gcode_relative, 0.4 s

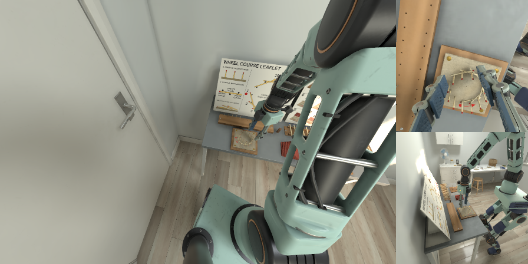R 446 85 77, 0 0 -100, -70 -71 0, 53. Camera -19 168 649, 48 26 -84, 47 -88 0

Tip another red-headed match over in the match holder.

G91 G1 X-0.3 Y-0.1 Z8.8
